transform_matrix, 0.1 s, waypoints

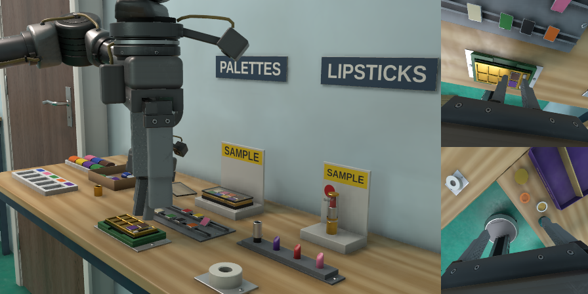R 480 -323 1083, 0 0 -100, 0 -100 0, 110. L 534 146 893, -19 -8 -98, 40 -92 0, 28. Camera 409 -807 1207, 28 94 -19, 96 -29 0
right matrix: 1.000 0.000 -0.001 0.480 0.000 -1.000 0.000 -0.323 -0.001 0.000 -1.000 1.083; gripper: 0.110
left matrix: 0.896 0.401 -0.191 0.534 0.392 -0.916 -0.084 0.146 -0.209 0.001 -0.978 0.893; gripper: 0.028

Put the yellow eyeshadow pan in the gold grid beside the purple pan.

left matrix: 0.919 0.391 -0.047 0.629 0.391 -0.920 -0.022 0.189 -0.052 0.001 -0.999 0.903
